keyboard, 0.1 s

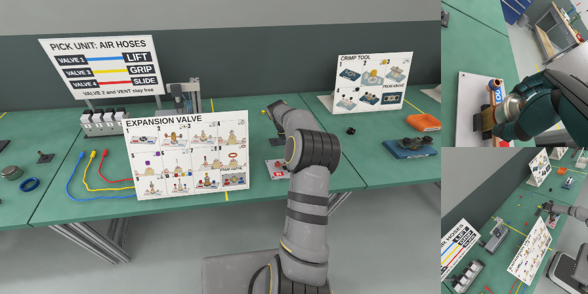R 293 584 499, 0 100 0, 81 0 -58, 43, tips 13 11 105, 18 66 105, 3 67 106. Base. Camera 655, 0 72 69, 100 0 0

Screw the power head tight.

> r1 w1 q10
